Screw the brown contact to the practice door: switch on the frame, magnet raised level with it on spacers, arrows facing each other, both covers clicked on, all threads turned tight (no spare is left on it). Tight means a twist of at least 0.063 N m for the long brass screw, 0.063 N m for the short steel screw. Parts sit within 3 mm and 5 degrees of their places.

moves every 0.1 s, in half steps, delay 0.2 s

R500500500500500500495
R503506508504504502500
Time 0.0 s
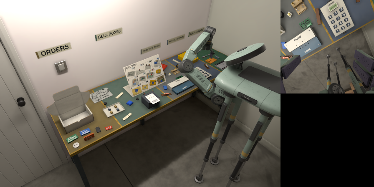C541 R636733638497600503600502506120e584716577

R510514521508512502482
R520526541516522503500
R532540562527534504475
R538550577532542507500
R540554582533546510478
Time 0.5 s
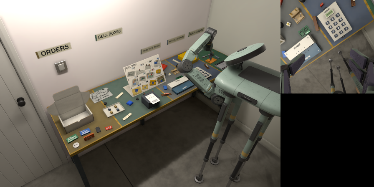C541 R640739646496599515599505490097e583719582

R541552580535544511500
R543552581537544511493
R543552581531544513500
R541552580522542513500e504542546
R543554581507542512500
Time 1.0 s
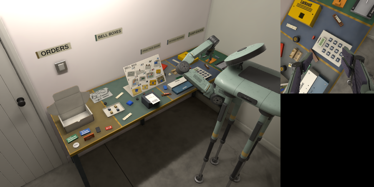C541 R651753668498589545586524455072e582729592

R542554578488542514500
R541554576476544517500
R541556576470542516500
R541556576466542515500
R541556576466544515500
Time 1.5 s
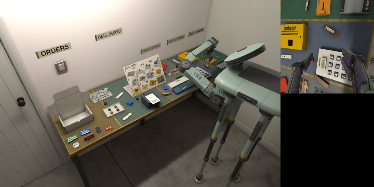C541 R663770691503595530554524419072e595736613

R539556570468544511500
R534558566470542507500
R526554551475534506500
R516542530485522504500
R507524512495510502500
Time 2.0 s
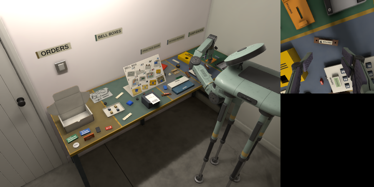C541 R672784708501600501520501402072e622744633

R501510503499502502500
hold
R500498500500500500500
hold
R500500500
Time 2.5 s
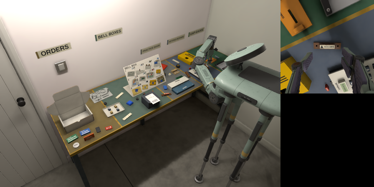C541 R673786709500600500517500402072e625746635

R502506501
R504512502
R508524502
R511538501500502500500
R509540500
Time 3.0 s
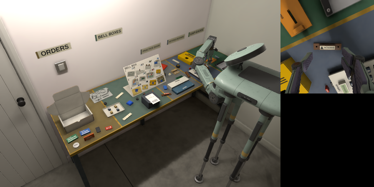C541 R674790709500600500517500402072e625747635

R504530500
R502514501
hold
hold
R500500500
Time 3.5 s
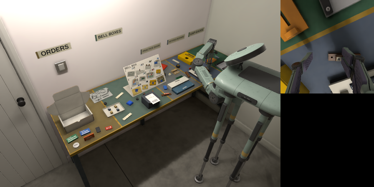C541 R675796709500600500517500401072e625750636

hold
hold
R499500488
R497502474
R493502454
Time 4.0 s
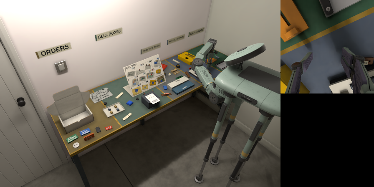C541 R675796708500600500517500401072e624750636

R492504440500498500500
R491508442
R494512453
R498514472
R498514490
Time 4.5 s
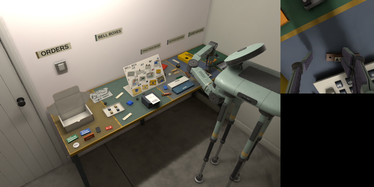C541 R673797695500600501517501402072e611750630

hold
R499512502500500500467
hold
R498510504
R498510504
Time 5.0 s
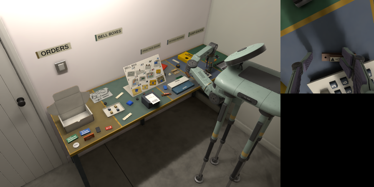C541 R673798693500600499518499402068e610750630

hold
hold
hold
hold
hold
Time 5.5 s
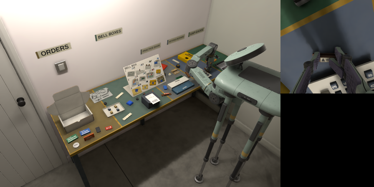C541 R673798693500600500518500402037e610751630

hold
R500500500500500500500
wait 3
R500500500
hold
hold
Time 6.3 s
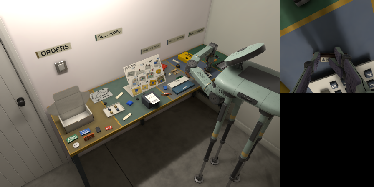C541 R673798693500600500518500402036e610750630

hold
hold
R500502500500500500531
hold
hold
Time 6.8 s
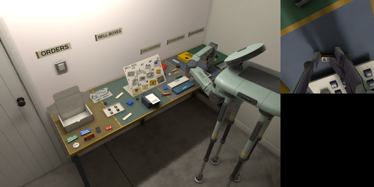C541 R673798693500600500518500402037e610750630

hold
hold
hold
hold
hold
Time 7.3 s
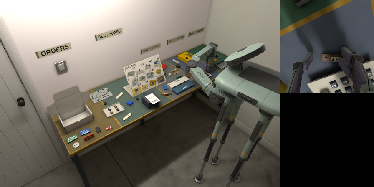C541 R673798693500600500518500402070e610750630

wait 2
R501496503
R501488503
R502470501
R500456500
R500460500
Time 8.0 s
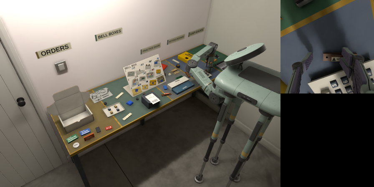C541 R673795694500600500518500402072e611749630

R500474500
R500488500
hold
hold
R498500499500488500500
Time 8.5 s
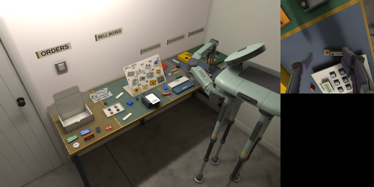C541 R673789693500600500518500402072e612746629

R498500499500474500500
R499500497500458500500
R499500493500444500497
R499500493500434500497
R499502493500432500500
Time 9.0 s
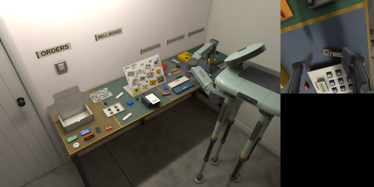C541 R673789693500600500546500411072e611744629

R499502493500432500500
R499500493500434500500
R499500493500434500500
R499500493500434500500
R498500495500432500500
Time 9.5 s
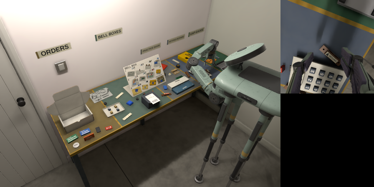C541 R673789691500600500590500456069e610741627

R499500493500432500497
R499502493500432500500
R499502493500434500500
R499500493500434500500
R499500493500432500500e496492494
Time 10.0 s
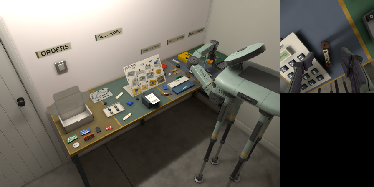C541 R672789689500600500599500512066e609737624

R499500493500432500500e493512501
R498500495500434500500
R498500495500434500497
R499500493500432500500e496494496
R500500491500432500500e492514503
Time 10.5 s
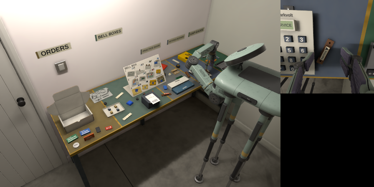C541 R672789687500600500573500569066e608736623

R499502493500432500500e493512501
R498502495500432500500
R499502493500434500500
R499508493500440500500
R498514495500448500500
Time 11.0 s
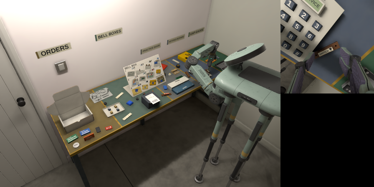C541 R672789685500600500517500599063e607736622

R499518497500466500500
R501518498500484500500
R501512498
R500504500
hold
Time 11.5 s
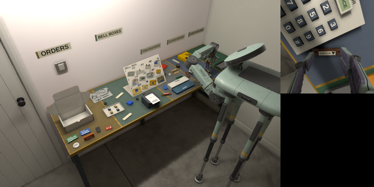C541 R671794684500600500483500599063e606735622

hold
R500500500498500499496
R502502501
R504506500500498500500
R504508500
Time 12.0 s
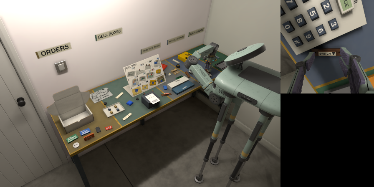C541 R672794684500600500483500599059e606735622

R502510501
R499512502
R500510500
R500510500
R500510500
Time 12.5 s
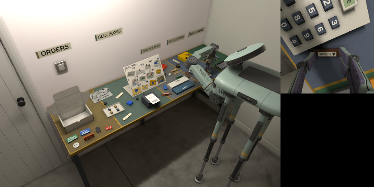C541 R672796684500600500483500598059e607736622

R500510500
R500510500
hold
R500502500
hold
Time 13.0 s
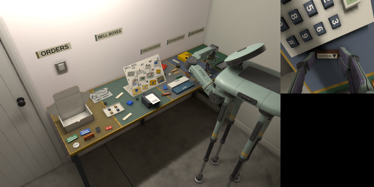C541 R672799684500600500483500598059e606737623

hold
R500500500500500500481
hold
hold
hold
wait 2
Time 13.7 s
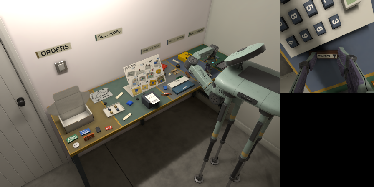C541 R672799684500600500483500598051e606737623

hold
hold
hold
hold
R500486500501502498500
R501470498503504499500e496492494
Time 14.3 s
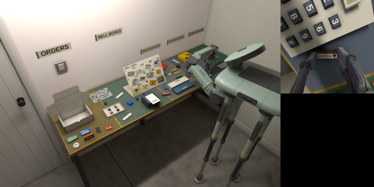C541 R672799684500600500483500598051e606737623

R507448495512516499500e491502496
R513430491519528498500e484498488
R521424484525538499500e478500485
R528426480531544500500e478504487
R537432474535548502500e479496483
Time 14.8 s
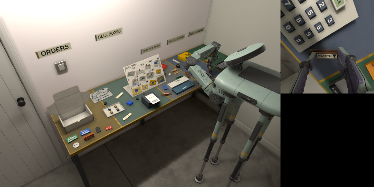C541 R675784682503599513501487599051e603737620

R545442468534548503500e483504489
R554458462534548503500e487520500
R560474456535548502500e489520499
R563486453537546502500e491510496
R561494454534540503500e495504497
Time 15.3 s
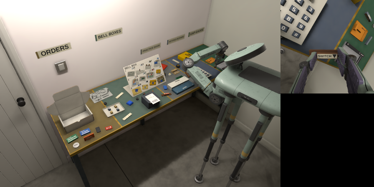C541 R690770672514588545548454575051e598739617

R546498465523530503500
R528500478515520501500
R514500489
hold
R502500501500500500500
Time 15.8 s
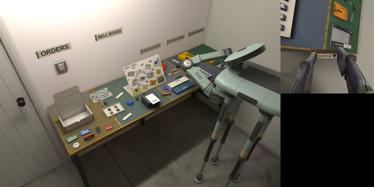C541 R699769665523580555562444555051e597740617

hold
hold
B502500506
B505501516
R497500501 B509502528
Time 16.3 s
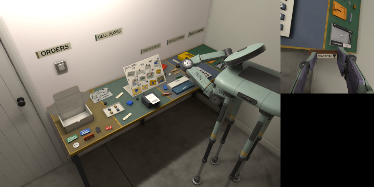C541 R697769665522580556561444556051e597739617

B512503538
B515504548
B518505557
B521506565
B522506568
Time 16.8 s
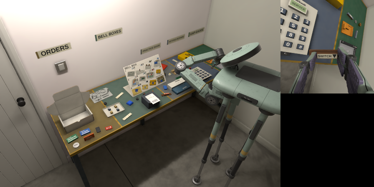C541 R667769668513580559552444564051e575739605

B523506573
B523507576
B523507575
B523507573
B522506570
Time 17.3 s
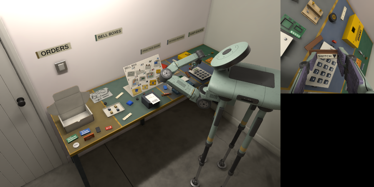C541 R608769661496580560530444577051e542740575

B521505567
B518505560
B515504549
B513503540
B510502530
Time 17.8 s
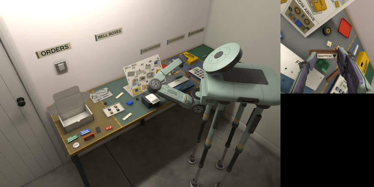C541 R567769644482580557512444582051e521740544

B506502520
B502501508
hold
hold
hold
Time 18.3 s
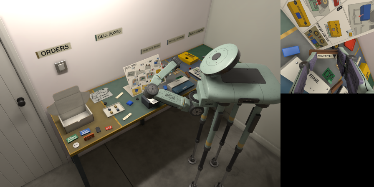C541 R559769639479580556508444582051e517740535

hold
R513500497493508501500
R528500494485518504500
R549502491474532507500
R564504487465544507500
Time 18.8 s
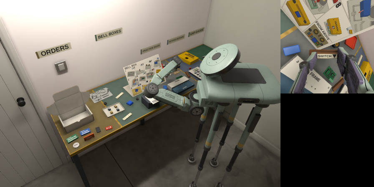C541 R563770638483584552517451585051e518739537

R574510485459550507500
R572516484460552505500e523496571
R568524484462552504500e524506574
R561534485462552504500e524514574
R552546485462552501500
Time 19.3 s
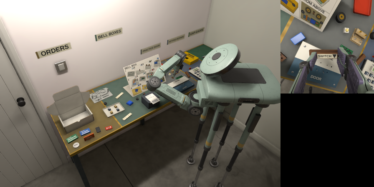C541 R582774634496597523560484578051e523736554

R541552489465548498500
R525546494476536499500
R513534497487520500500
R504518497494510499500
hold
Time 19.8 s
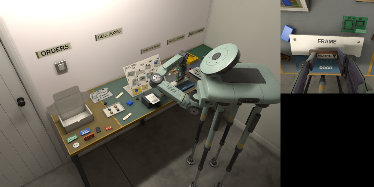C541 R590785632500600500583500556051e528742569

R500500500
hold
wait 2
R500502500
R498506499
R498508499500498500500
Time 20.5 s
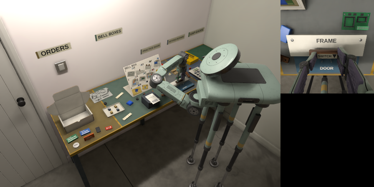C541 R590786632500600500583500556051e528743569

R499508497
R499510497
R498510499
R498510499
R500510500
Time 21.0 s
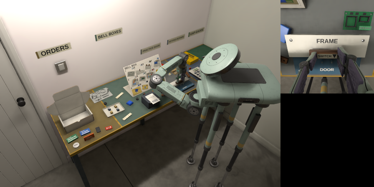C541 R590788631500600500583500556051e527744568

R500510500
R500510500
R500500500
hold
hold
hold
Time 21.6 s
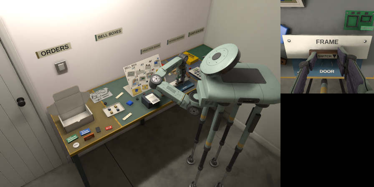C541 R590790631500600500582500557051e527744568

hold
hold
R500500500500500500514
hold
hold
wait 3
